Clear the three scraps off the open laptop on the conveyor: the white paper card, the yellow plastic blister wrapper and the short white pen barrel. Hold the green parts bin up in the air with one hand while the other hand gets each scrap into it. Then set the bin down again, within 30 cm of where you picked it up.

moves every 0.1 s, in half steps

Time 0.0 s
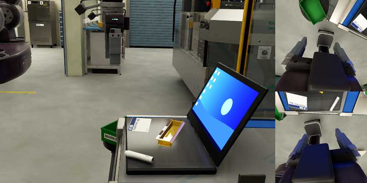C516 R486539454499600500522500402094e431438453 L477545560499600500521500402094e422447552

R498498500 L498498500500500500460
L498512502500504498460
L496532504501508494463
L493562507501516490500
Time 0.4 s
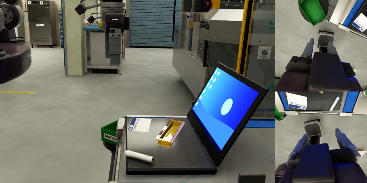C516 R486538454499600500522500402094e431438453 L477550561502600500517500401048e422448552

L493588511499524486500
L493606513500528482500
L493610511500530480500
L493608511500530480500
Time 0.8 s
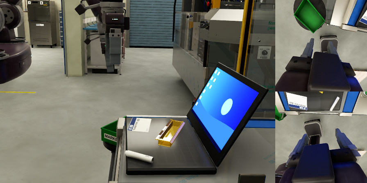C516 R486538454499600500522500402094e431438453 L476572563513599497496498400048e428456555

L493608511500530480500
L491610513500528482500
L490610515500528482500
L491608513498530482500
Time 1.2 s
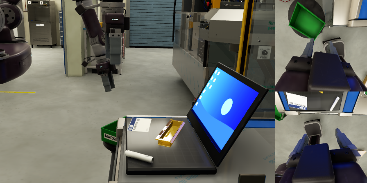C516 R486538454499600500522500402094e431438453 L475592565523597493478498402048e431474561

L489608509496530481500
L491608509494530481500
Re504502500 L491610509494530481500e468628521
Re500500500 L491606509494528481500e483618526
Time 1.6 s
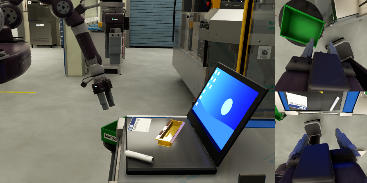C516 R486538454499600500522500402094e431438453 L473618567532593481455498411048e424501564

Re500500498 L489608507494528481500e491616531
Re500500500 L491596507496524483500e491606525
Re502500502 L493580505497516488500e492592517
L498550502
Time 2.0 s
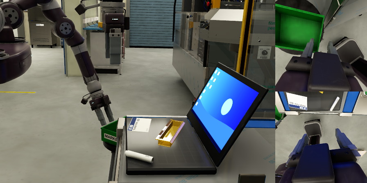C516 R486538454499600500522500402094e431438453 L471637569537589473442499418048e423522570

L498522500500502496500
hold
hold
hold
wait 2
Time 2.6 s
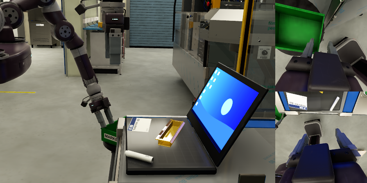C516 R486538454499600500522500402094e431438453 L472639569538588473442500418048e422525570

hold
L498496500
hold
hold
L500502498
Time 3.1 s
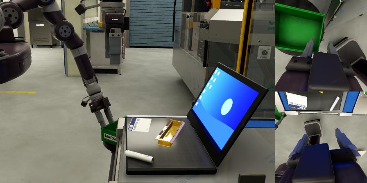C516 R486538454499600500522500402094e431438453 L471638569538588473442500418048e422525570

L502520498
L502540496
L500550498
L500548500
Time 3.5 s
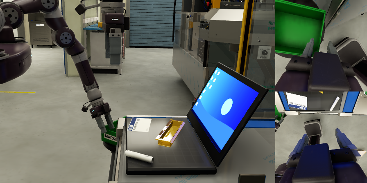C516 R486538454499600500522500402094e431438453 L472647568538588473442500419048e422532570

L500544500500500500500
L498538500
L498524500e504524502
Le506508503
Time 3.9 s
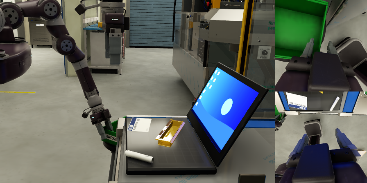C516 R486539454499600500522500402094e431438453 L472654568538588472442500419048e423541570

L500498500
L498496498500500500460
L498498498500500500460
L498498500500500500480
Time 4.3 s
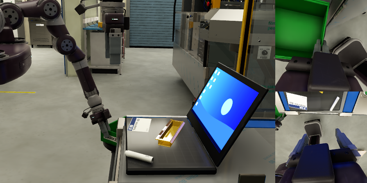C516 R486538454499600500522500402094e431439453 L472654568538588473442500419008e423540570

hold
hold
L500498500500500498497
L500498500500500498504
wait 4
L496474504
L489448509500502500500
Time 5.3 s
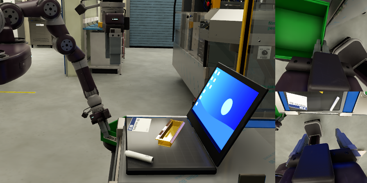C516 R486539454499600500522500402094e431439453 L472652568538588472442500419008e423539570

L475422512500504500500
L457410510500508500500
Re502498500 L439408506500514500500e471406513
Re502496500 L425416503500516500500e474406520
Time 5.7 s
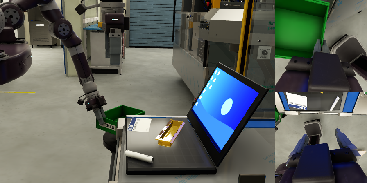C516 R486538454499600500522500402094e431438453 L464635571537588471438500422008e418521572

Re504498502 L420420500500518500500e477406526
R500502502500498500460e502500498 L420420500500518500500e479406528
R503512508500492498460e504502498 L420420498500518500500e477408528
R508524519500486498461 L420420496498518502500
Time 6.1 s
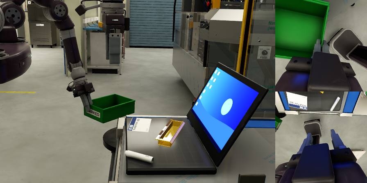C516 R486539454499600500523500403064e432439453 L450621571534588467430501429008e413501577

R515540532502476498500 L421418484498520502500
R522552542502468496500e523512510 L426420473500522500500e468416499
R522560546502464496500e546532523 L437424449500526500500
R522562546502462496500 L449428431498528502500
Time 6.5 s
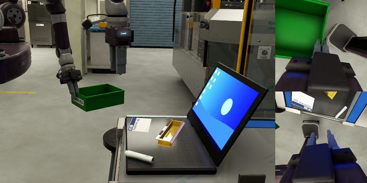C516 R490548461501600501540500408040e440444457 L435604568529588463421501439008e406484577

R524560547502462496500 L469442412498528500500
R524560547502462496500 L484454398498528500500
R523560549502462496500 L499466389498528500500e513468429
R521562548504462496500 L507472386498526498500e517478429
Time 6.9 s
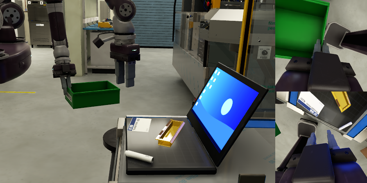C516 R496563472502600502566501425040e450452462 L429593547519589458409499458008e406474564

R521560548504462496500 L513478389498524498500
R521560548504462496500 L513478389498524498500
R521560548502462496500 L513478389496526498500
R521560548502462496500 L513478389496526498500
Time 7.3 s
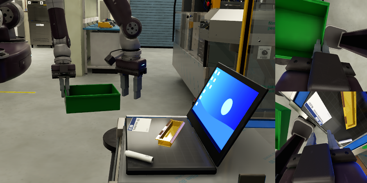C516 R501576482502600505584501446040e458463469 L432589524511589456403499475008e408470548

R523560549504464496500 L513478389496524498500
R523560549504464496500 L513478389496524498500
R521560548504462496500 L513478393496522498500
R519556548504464496500 L512480401498522498500
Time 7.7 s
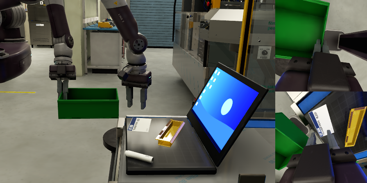C516 R506589492502600508595501469040e464476475 L435586502504589454400499491008e410469535

R516546540504470496500 L510484423498516498500
R511534529504478498500 L507488450498510500500
R506518517502488498500e504522504 L502490476e514496485
L499494492498502498500
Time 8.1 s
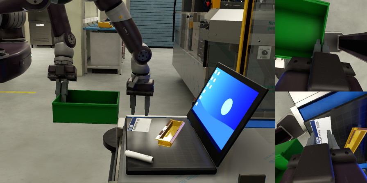C516 R508596498501599510599501485040e466485478 L436584491499589453400499499008e413468528

hold
R498496500
hold
L500498500
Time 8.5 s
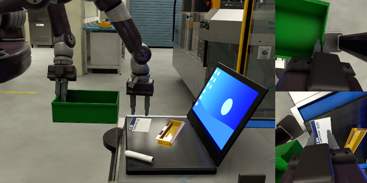C516 R509596499501599510599500486040e466485478 L436583490500588453400500500008e413468528

hold
R498496500
hold
hold
hold
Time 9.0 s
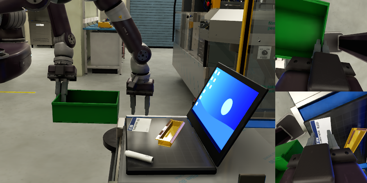C516 R509596499501599510599500485040e466485478 L436583490500588453400500500008e413468528

R500516498
R500532498
R500536498
R500528498
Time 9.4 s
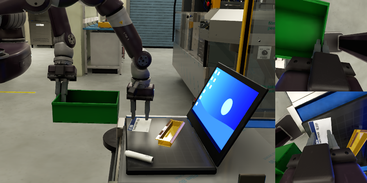C516 R509601498501599510599500486040e467489478 L436584490500588453400500500008e413468528

R500522498500498498500
R498516500
R498508500
hold
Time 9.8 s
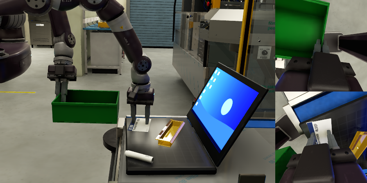C516 R509605498502599510599500486040e468492478 L436583490500588453400500500008e413468528

hold
R499504514
R497502530
R496502540
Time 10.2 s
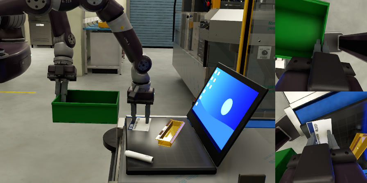C516 R509605501501599510599500486040e468493480 L436584490500588453400500500008e413468528

R496502542
R496502542
R496502542
R496502540
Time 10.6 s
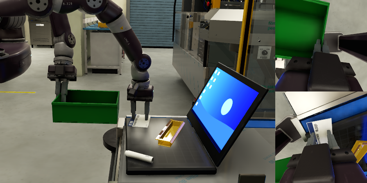C516 R509605509502600510599500486040e466495484 L436584490500588453400500500008e413468528

R496500538
R499490534
R501480532
R502480536
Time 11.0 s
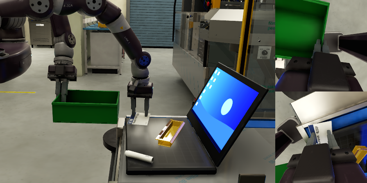C516 R509603516502599510599500486040e465496488 L437584491500588453400500500008e413468528

R502490542500500500540
R501498530500500500540
R501498512500500500540
R500498502502500500514
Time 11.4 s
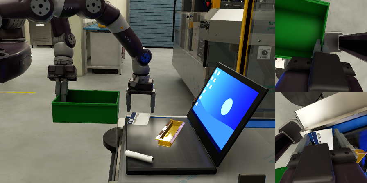C516 R510602522502600510599500486086e464498491 L436583491500588453400500500008e413468528

hold
hold
hold
hold
R498508498
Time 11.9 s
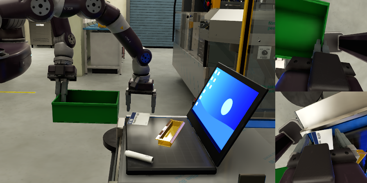C516 R510602522501599510599500486090e464498491 L436583491500588453400500500008e413468528

R500516496
R500522496
R498520498
hold
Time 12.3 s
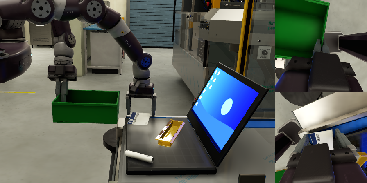C516 R510606521501599510599500486090e464502491 L436584491500588453400500500008e413468528

R498502500
hold
R498498500500500498484
hold
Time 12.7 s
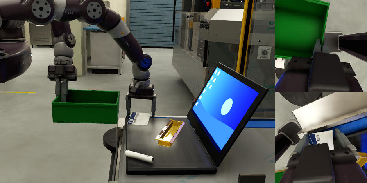C516 R510607521501599510599500486090e464502491 L436583491500588453400500500008e413468528

hold
R498498500500500500497
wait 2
R498474498500500500496
R500448496500504500509
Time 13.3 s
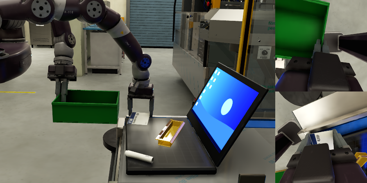C516 R510606521502599510599500486075e464501491 L437584491500588453400500500008e413468528

R512422483500516500500
R523410468500528500500
R533406455502538500500
R535410449502546500500
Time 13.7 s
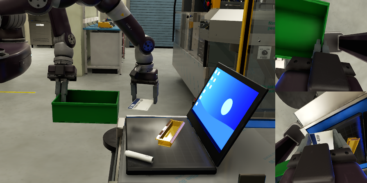C516 R514591517504599511596499473075e464487486 L436583491500588453400500500008e413468528

R528416442502552500500
R516420441502554500500
R490432441502556498500
R462448442502556498500
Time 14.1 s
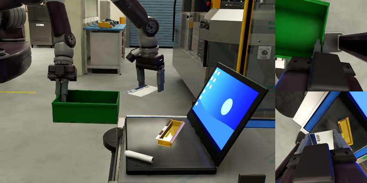C516 R518572504510599510576499435076e461472478 L437584490500588453400500500008e413468528

R433468445500556498500
R413484449500554500500
R402494454500550500500
R398498456500550500500
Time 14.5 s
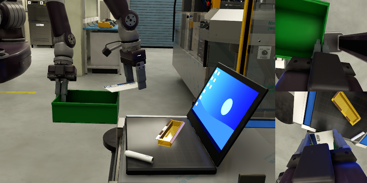C516 R502568493515599507546499411076e451458474 L436583490500588453400500500008e413468528

R398500458502548500500
R404502458502546500500
R421500466500536500500
R442500478500524500500
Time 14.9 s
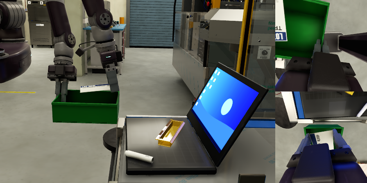C516 R485568486517598503518500402076e442450471 L436583490500588453400500500008e413468528

R469500491500512500500
hold
hold
R498500500
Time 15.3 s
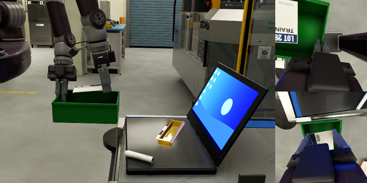C516 R480568484518598502511500401076e440449471 L437584490500588453400500500008e413468528

hold
R498502500
R500518500
R504538500
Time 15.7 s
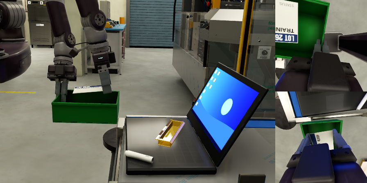C516 R480570484518598502511500401076e442450472 L436583490500588453400500500008e413468528

R504562500
R502576502
R498570500
R496554500
